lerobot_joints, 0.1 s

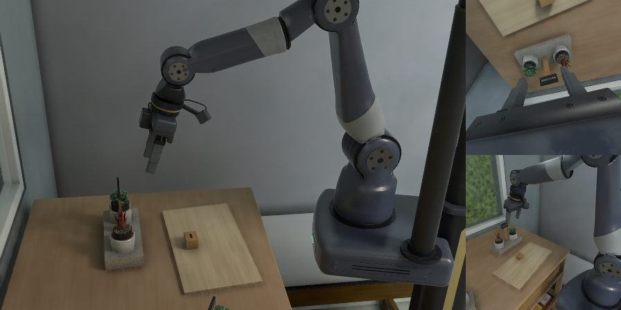R joints -17 26 80 1 57 -3, 549 155 1074, 28 10 -96, -33 94 0, 62. Torso joints 513. Camera 221 1263 1682, 11 -88 -46, -99 -14 2
{"j1.pos": -17.2, "j2.pos": 25.9, "j3.pos": 80.1, "j4.pos": 0.7, "j5.pos": 57.0, "j6.pos": -2.6, "grip.pos": 56, "t1.pos": 513.0}

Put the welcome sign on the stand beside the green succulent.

{"j1.pos": -17.2, "j2.pos": 25.3, "j3.pos": 80.8, "j4.pos": 0.7, "j5.pos": 57.1, "j6.pos": -2.6, "grip.pos": 56, "t1.pos": 513.0}
